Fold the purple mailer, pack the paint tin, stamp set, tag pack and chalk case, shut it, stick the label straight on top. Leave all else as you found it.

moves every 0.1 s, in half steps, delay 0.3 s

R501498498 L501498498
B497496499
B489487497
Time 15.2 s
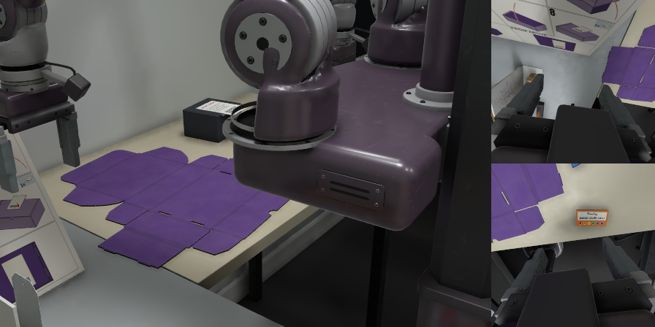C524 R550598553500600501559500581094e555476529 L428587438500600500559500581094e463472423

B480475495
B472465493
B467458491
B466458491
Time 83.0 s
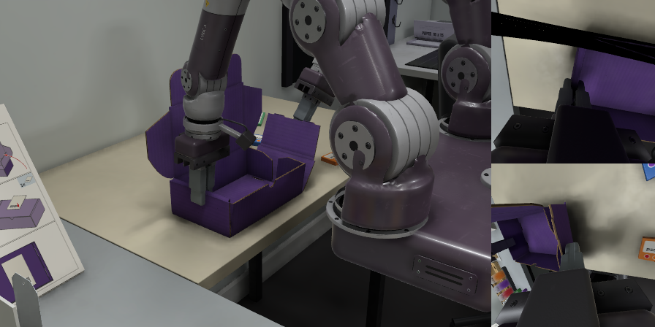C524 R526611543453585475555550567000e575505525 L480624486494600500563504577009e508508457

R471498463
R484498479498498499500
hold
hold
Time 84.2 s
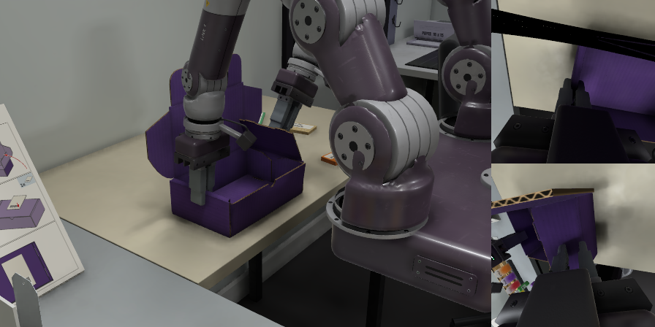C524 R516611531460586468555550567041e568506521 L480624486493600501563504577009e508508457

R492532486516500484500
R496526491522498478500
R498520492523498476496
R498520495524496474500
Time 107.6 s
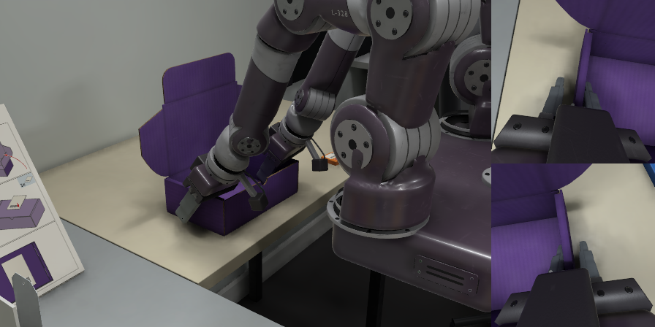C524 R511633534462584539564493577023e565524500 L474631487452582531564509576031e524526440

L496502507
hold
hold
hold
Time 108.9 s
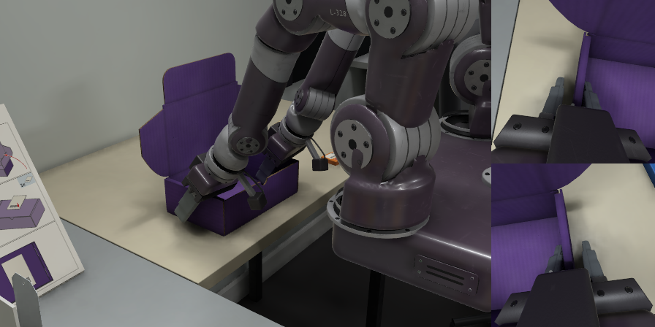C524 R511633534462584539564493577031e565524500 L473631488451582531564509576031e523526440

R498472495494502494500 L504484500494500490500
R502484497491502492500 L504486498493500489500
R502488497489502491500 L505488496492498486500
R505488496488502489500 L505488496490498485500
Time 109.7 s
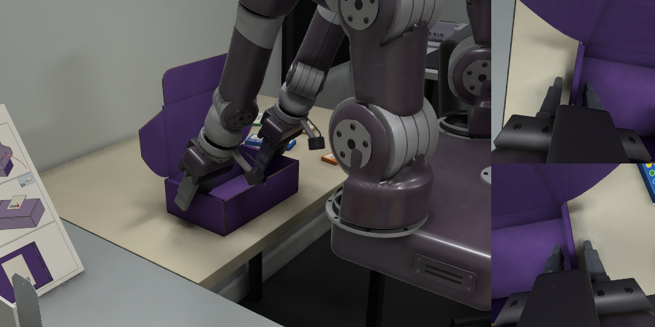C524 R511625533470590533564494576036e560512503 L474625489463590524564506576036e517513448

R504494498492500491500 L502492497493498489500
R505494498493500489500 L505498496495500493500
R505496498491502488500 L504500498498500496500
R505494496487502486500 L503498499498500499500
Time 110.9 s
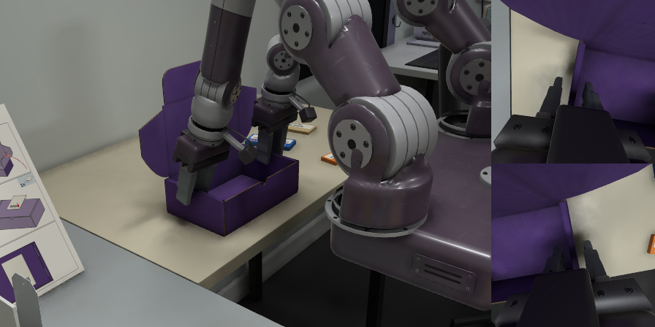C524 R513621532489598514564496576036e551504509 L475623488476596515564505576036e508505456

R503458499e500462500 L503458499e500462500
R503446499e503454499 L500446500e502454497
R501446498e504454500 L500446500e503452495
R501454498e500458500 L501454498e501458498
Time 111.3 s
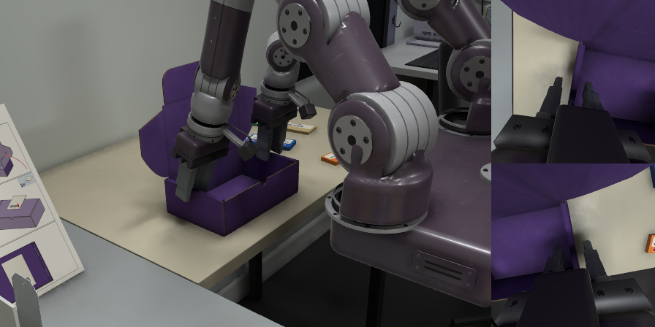C524 R512618532489598514564496576036e552502509 L475620488476596515564505576036e509502456

R501462498e496464502 L503462499e496462502
R500458500e499460502 L501458498e497460501
R503458499e499460502 L501458498e497460501
R503456499e499460502 L503458499e497460501
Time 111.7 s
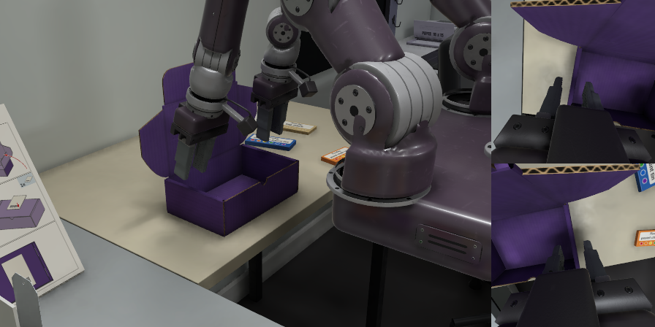C524 R513607532489598514564496576036e553492508 L475609489476596515564505576036e509492455

R503462499e495464504 L503464499e495464504
R501476498e490472506 L501476498e493472508
R501490498 L501490498
hold
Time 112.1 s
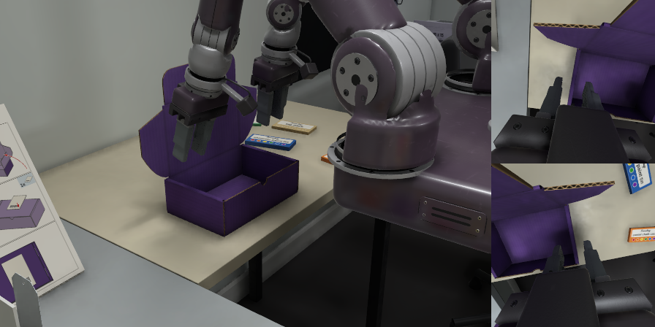C524 R513599532489598514564496576036e553483509 L475600489476596515564505576036e509483455

hold
hold
hold
R520508521495500497514 L491500474498508496500
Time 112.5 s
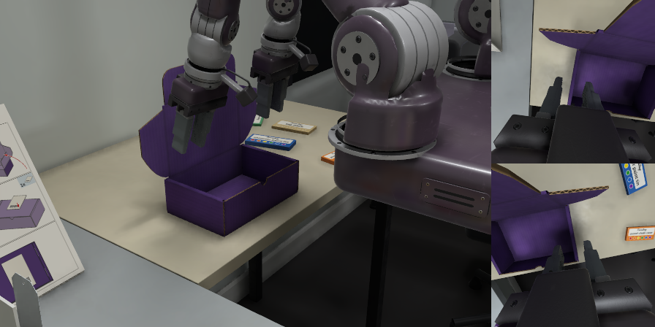C524 R512596532489598514564496576036e552479509 L475597489476596514564505576036e508479456

R537518544492500493500 L479502451494516494500
R545524555491500492514 L474504441494520494500
R548524557491498492500 L471504438492522493500
R549524560491498492511e511522557 L469502434491524492500e465502464
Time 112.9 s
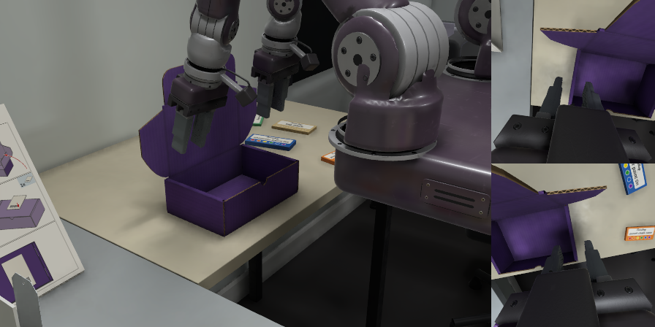C524 R515597535490599512564497576050e552480513 L474597485477596514567505574036e506479453

R542524572492498493500 L466502430491526492500
R534526582494494494505 L467500421492528491500
R513516590499488497500 L462496421492528493500
R493514593503482499500 L465506420491528492500
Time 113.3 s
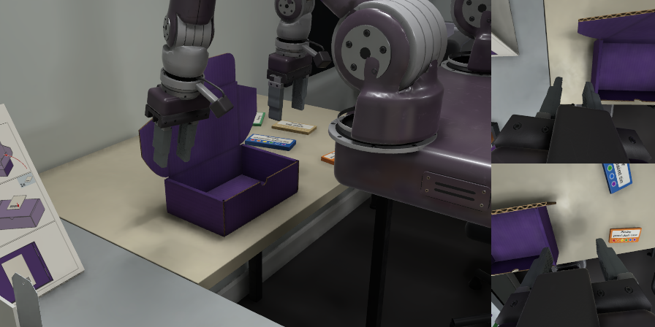C524 R524602546495600506563499577075e553483523 L468599474482598512576506564036e500479449

R473506593508478502500 L465508420491528492500
R457502588511478504500 L464506422490526494500
R451504587511476504500 L465504420490526494500
R452516581507476504500 L465504420490526494500
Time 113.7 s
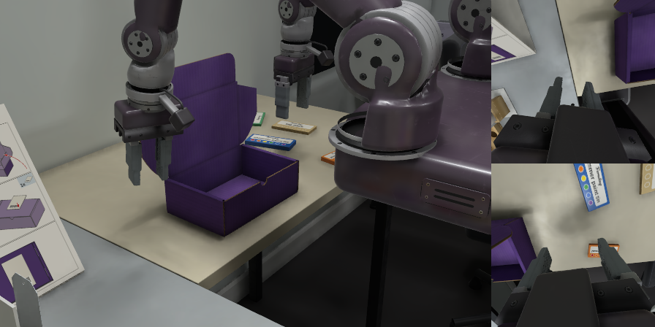C524 R526607568497600503555500584080e556494537 L459600456492599509590503544036e491481436

R466542556499484497500 L465504420488526493500
R484562528493492492500 L466504426490526494500
R494544510494498494500 L478502453492516498500
R499516502
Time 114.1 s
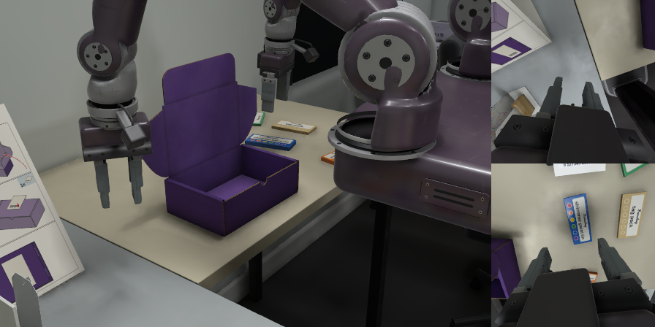C524 R517609584494600507541496591080e554503542 L452601441497600505596501529036e487483429

L502496497
hold
hold
hold
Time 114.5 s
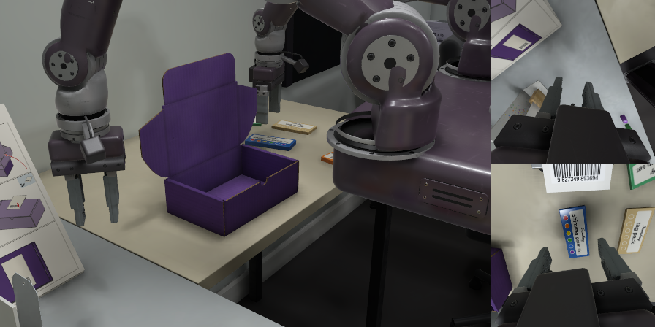C524 R515618588498600502538499592080e551515546 L447602431501600500599499517036e483485424

L504498498
hold
hold
hold
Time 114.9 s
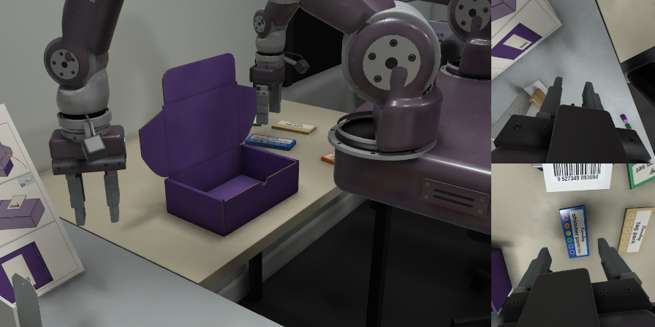C524 R515618588498600502538499592080e551515546 L447602431500600500599500517036e483485424

hold
R502528504498502499500
R505558507496504495500
R506568506496504495500
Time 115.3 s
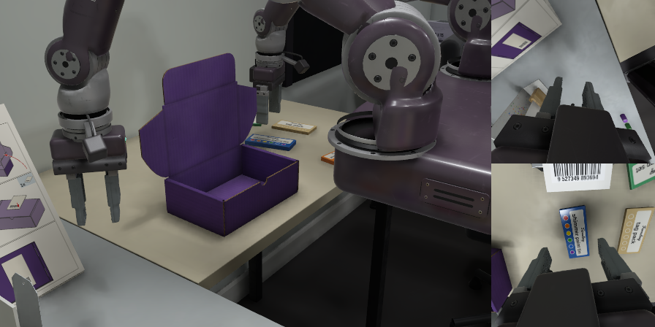C524 R515618588498600502538499592080e551515546 L448602431500600500599500517036e484485424

R505562503
R504550500
R503534499
R501518498
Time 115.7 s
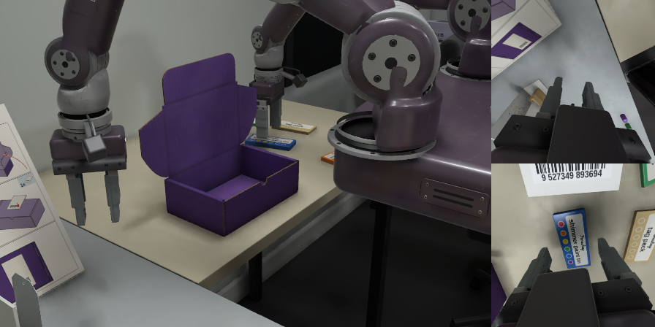C524 R516631589501600500541500591080e550528548 L448602431500600500599500517036e484485424

R501506498500502500460
R501498498500502500460
R501498498500500500460
R503498499501500503490
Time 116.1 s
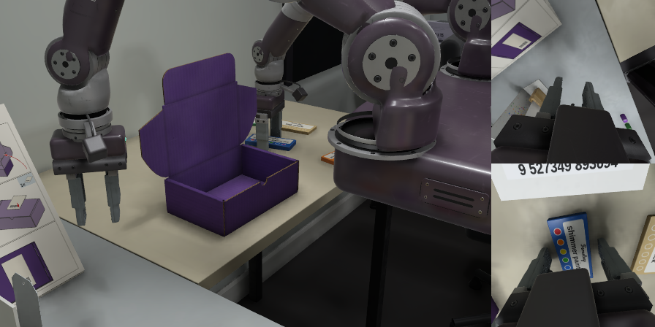C524 R516636589501600500541500591079e549533549 L448602431500600500599500517036e484485424

R503498499501500503490
R503498499500500500490
R500490500
R500448500505500503500
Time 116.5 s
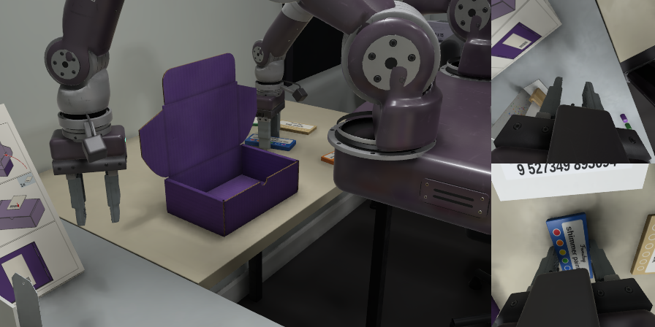C524 R516636589500600500541500591051e549532549 L448602431500600500599500517036e484485424

R501402498508498507500
R504378493510494510500
R510380487510486510500
R519416471507468504500
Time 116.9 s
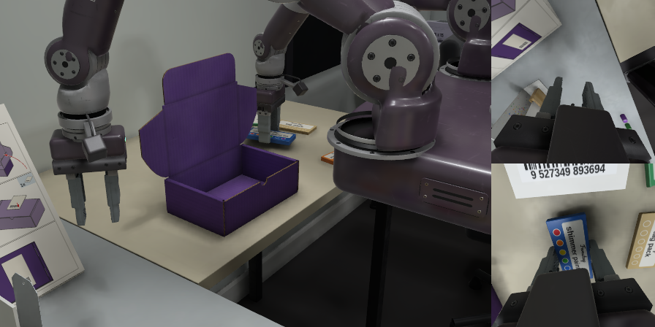C524 R516629589498600502541498591051e550528548 L448602431500600500599500517036e484485424

R524454458503452499500
R526478450500446496500
R528492451497444494500
R529496450497444494500
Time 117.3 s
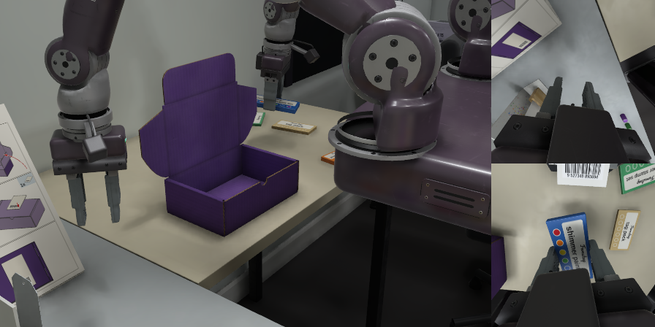C524 R519608583491599508520494598051e555501542 L448602431500600500599500517036e484485424

R529498450497444494500
R529496450498444495500
R525498448498444495500
R521498443498444492500
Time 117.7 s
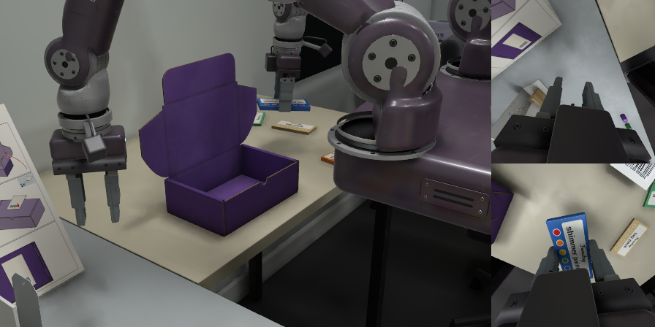C524 R523607574493600504483495598051e556496539 L448602431500600500599500517036e484485424

R513498436498444492500
R499500421497448494500 L501498498
R480500410498456496500
R456502408498474496500
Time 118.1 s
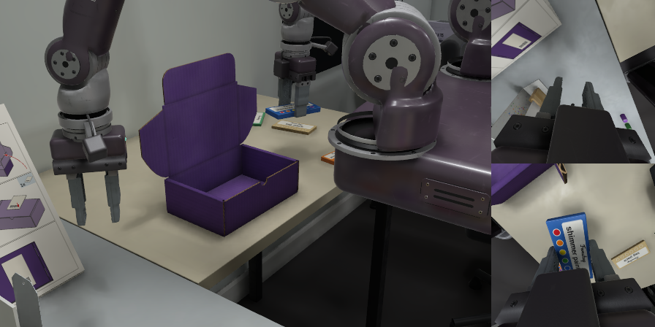C524 R528607563497600502444497583051e556492535 L448602431500600500599500517036e484485424

R437502409498490499500
R429504411
R425504414499500502500
R427502415
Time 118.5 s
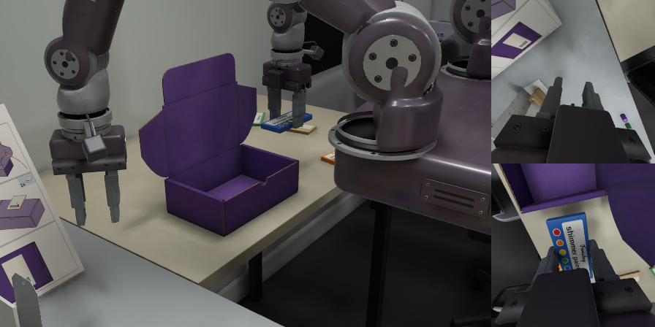C524 R519607541501600500424500565051e548490522 L448602431500600500599500517036e484485424

R425502414
R423502413
R431504419
R458502449
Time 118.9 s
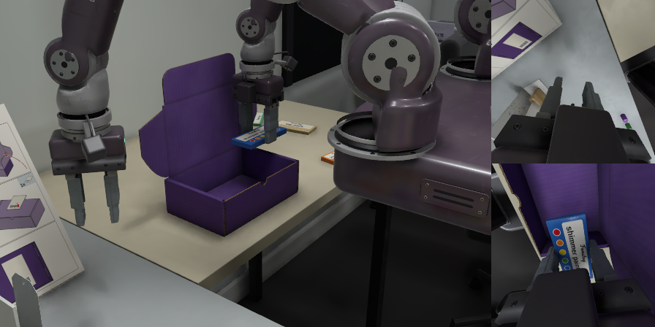C524 R505608525501600500423500564051e541492512 L448602431500600500599500517036e484485424

R485498482
hold
hold
hold
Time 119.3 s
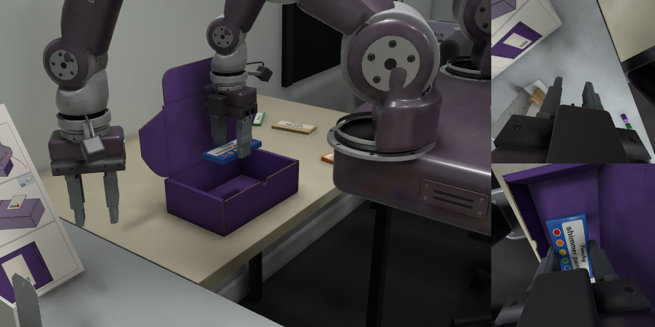C524 R493609511501600500423500564051e535497502 L447602430500600500599500517036e484485424

hold
R503542499
R505584498
R504596500
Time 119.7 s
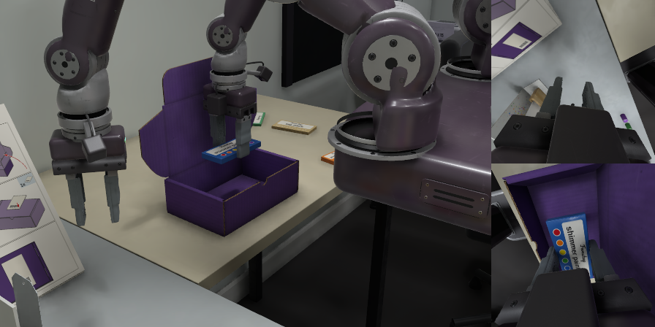C524 R493609511500600500424500564051e535497502 L448602431500600500599500517036e484485424

R504586500
R504568500
R504548500
R503524499
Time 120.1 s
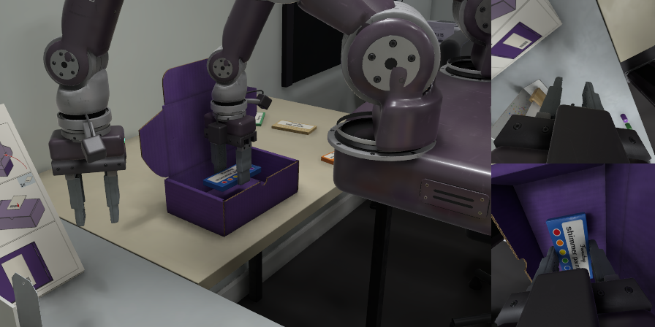C524 R493626511501600499424501564051e529507503 L447602431500600500599500517036e484485424

R503508499500500500515
hold
hold
hold
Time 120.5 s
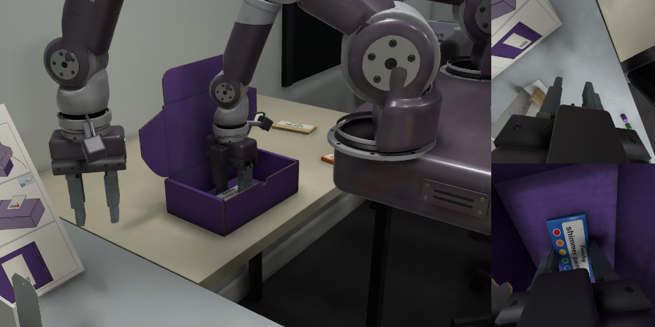C524 R493635511500600500424500564066e526517504 L448602431500600500599500517036e484485424

R503490499
R503450499
R503408502
R506386506
R512388511
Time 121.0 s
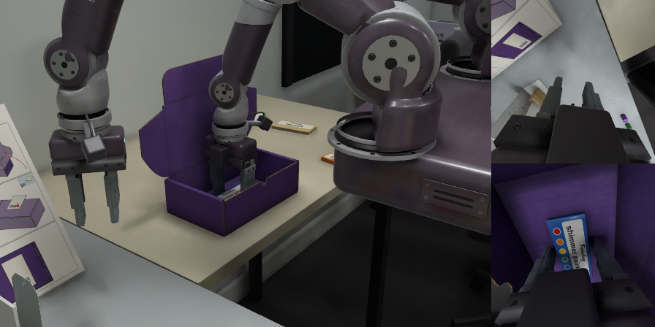C524 R493634511500600500424501564066e526516504 L448602431500600500599500517036e484485424

R526416526
R542454544501500498506
R556480567
R573492583498500499500
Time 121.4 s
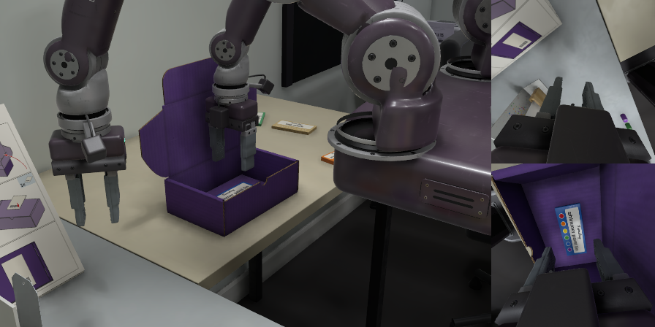C524 R494613512500600500424500564066e534499503 L448602431500600500599500517036e484485424

R580498589
R582498590500500500508
R580498589
R579500588501504498500
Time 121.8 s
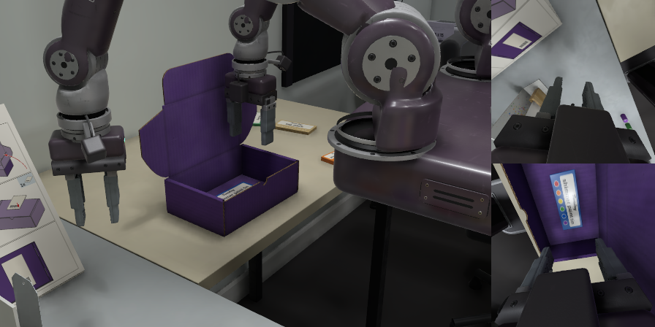C524 R505607525500600499423500564072e541491511 L447602431500600500599500517036e484485424

R570500591501518498500
R557502590501534498500
R535502575501548498500
R518502558504556498500
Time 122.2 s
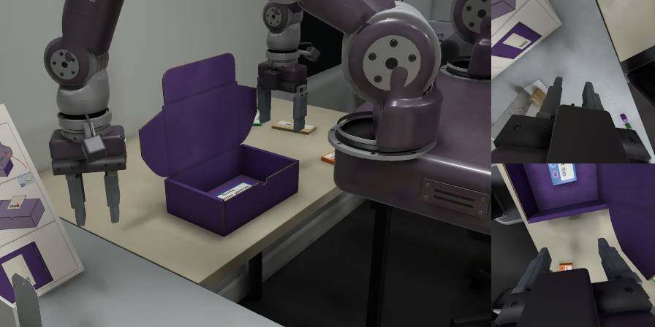C524 R522607544499600499424500565080e551489524 L448602431500600500599500517036e484485424

R505502544504558498500
R499502538503558499500
R495502534500556500500
R492502530500556500500
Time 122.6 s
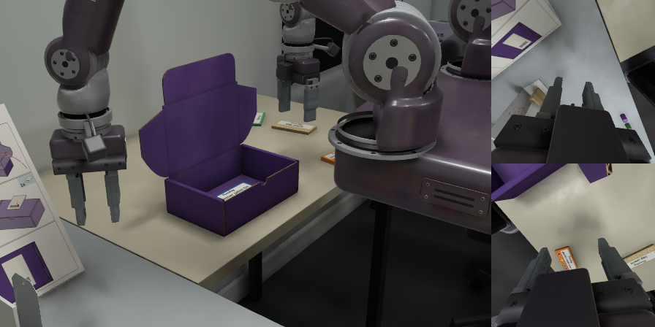C524 R530607562500600499454501589080e557492535 L448602431500600500599500517036e484485424

R490504529503556499500
R489502528503556499500
R489502528500558500500
R491502527502558501500
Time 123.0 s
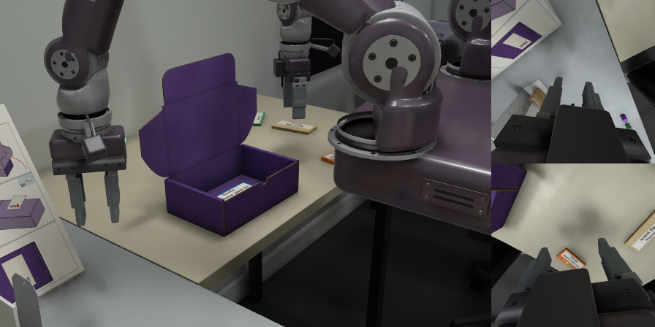C524 R529608568500600499490501599080e557495537 L448602431500600500599500517036e484485424

R491502527503556502500
R490502529503556502500
R489502531505556503500
R489502531510556503500
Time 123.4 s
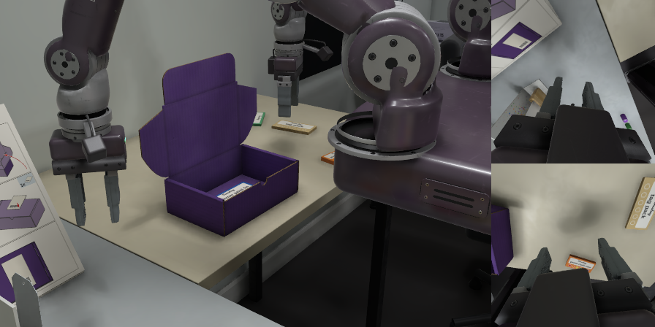C524 R526609575500600500538500593080e556500540 L448602431500600500599500517036e484485424

R490502529511556504500
R489500528511554504500
R489500531511556504500
R489502531511556504500
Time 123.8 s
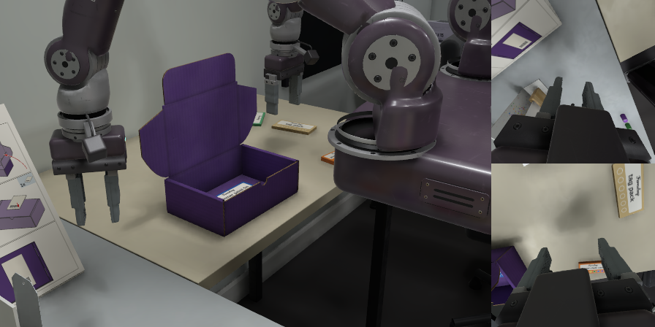C524 R523610582499600505573497569080e555503542 L448602431500600500599500517036e484485424

R492502530510556503500
R492502530510556503500
R492502530511556504500
R492502530511556504500
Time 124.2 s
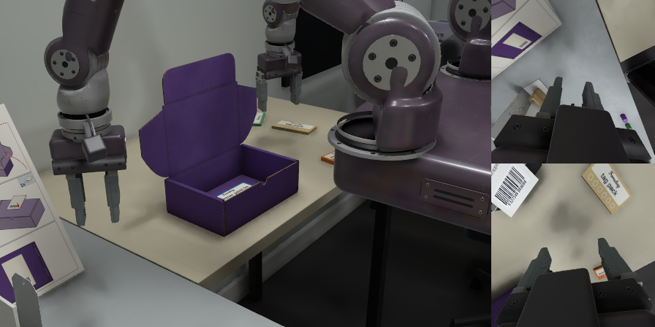C524 R521610589500599513594496533080e553506543 L448602431500600500599500517036e484485424

R492500530511554504500
R494500527510550503500
R497500514507530504500
R500498504503512502500
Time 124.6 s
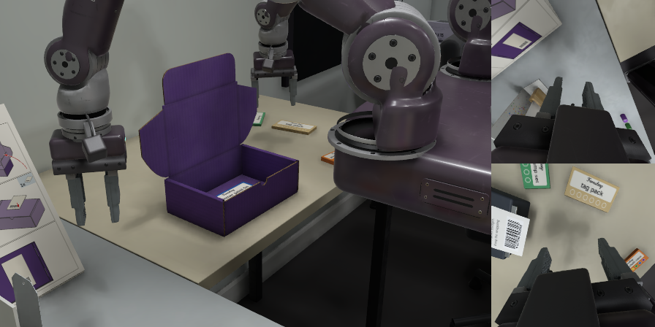C524 R519611595504598518600497496080e552510544 L448602431500600500599500517036e484485424

hold
hold
hold
hold
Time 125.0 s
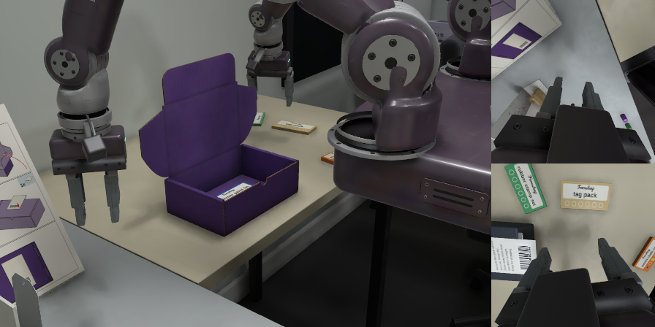C524 R518611598507597521596500471080e551513544 L448602431500600500599500517036e484485424

hold
R503500499
hold
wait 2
B501497501
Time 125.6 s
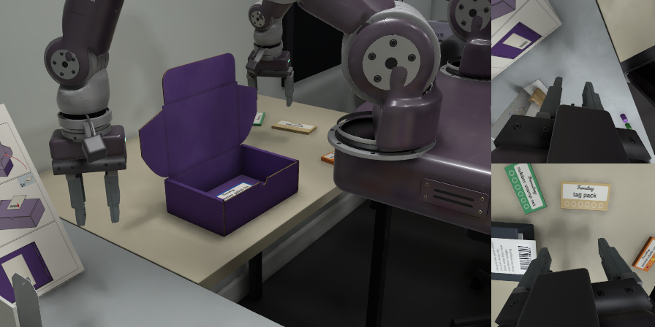C524 R518611598507597521596500471080e551513544 L448602431500600500599500517036e484485424

B506487506
B512475512
B517463517
B521454521
B525447525
